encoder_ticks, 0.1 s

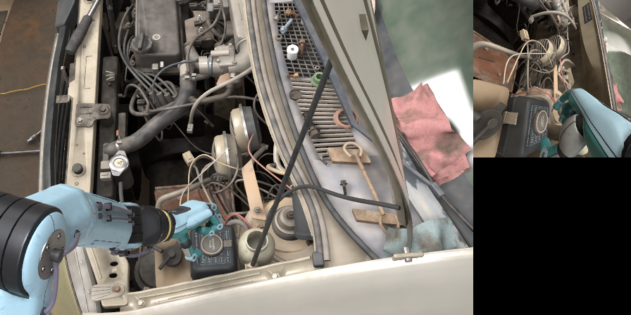R joints -70 35 -1 124 68 -36 -73, 545 400 816, 45 -30 -84, 55 83 0, 38, tips 15 11 114, 15 83 115, 6 44 74, -10 40 66, -21 39 60. Torso joints 549. Camera 578 -92 2007, 3 50 -87, 100 -7 -1
1257,2445,2038,3457,2822,1638,1213,38,15,11,114,15,83,115,6,44,74,-10,40,66,-21,39,60,549

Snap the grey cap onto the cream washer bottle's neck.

1270,2462,2036,3453,2794,1638,1230,38,15,10,114,15,83,115,7,44,74,-10,40,67,-21,39,60,549
